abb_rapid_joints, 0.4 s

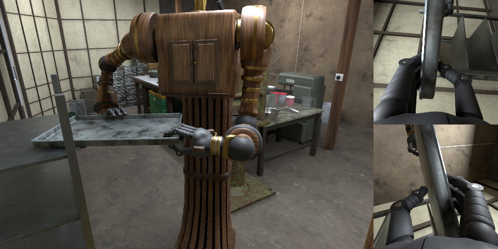R joints -61 57 112 11 67 17, 264 -284 1124, 61 73 30, -20 -23 95, 32, tips 0 -26 145, 23 24 147, 0 24 147, -23 24 146. L joints -3 -5 105 -93 95 102, 408 -21 1125, -8 -100 2, 0 -2 -100, 0, tips 0 8 144, 23 -7 146, 0 -7 146, -23 -8 145. Torso joints 924. Camera 1093 246 1426, -91 -27 -33, -28 96 -3
T_ROB_R: MoveAbsJ [-61.2,57.1,112.1,11.2,66.6,17.1], vmax, fine, tool0;
T_ROB_R: g_MoveTo 31.8;
T_ROB_R: Set_thumb [0.0,-25.8,144.7];
T_ROB_R: Set_index [23.0,23.7,146.6];
T_ROB_R: Set_middle [0.0,23.6,146.6];
T_ROB_R: Set_ring [-23.0,24.3,146.5];
T_ROB_L: MoveAbsJ [-2.5,-4.8,105.0,-92.7,95.5,102.4], vmax, fine, tool0;
T_ROB_L: g_MoveTo 0.0;
T_ROB_L: Set_thumb [0.0,8.2,144.1];
T_ROB_L: Set_index [23.0,-6.8,145.5];
T_ROB_L: Set_middle [0.0,-7.3,145.7];
T_ROB_L: Set_ring [-23.0,-7.7,145.3];
Set_torso [924.2];

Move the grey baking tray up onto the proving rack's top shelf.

T_ROB_R: MoveAbsJ [-60.1,46.1,117.8,-1.1,61.0,23.1], vmax, fine, tool0;
T_ROB_R: g_MoveTo 31.2;
T_ROB_R: Set_thumb [0.0,-25.4,144.7];
T_ROB_R: Set_index [23.0,23.5,146.7];
T_ROB_R: Set_middle [0.0,23.5,146.7];
T_ROB_R: Set_ring [-23.0,24.0,146.5];
T_ROB_L: MoveAbsJ [-2.6,-4.7,105.2,-92.6,95.4,102.6], vmax, fine, tool0;
T_ROB_L: Set_thumb [0.0,-20.1,126.8];
T_ROB_L: Set_index [23.0,5.9,139.6];
T_ROB_L: Set_middle [0.0,7.0,139.1];
T_ROB_L: Set_ring [-23.0,10.8,135.6];
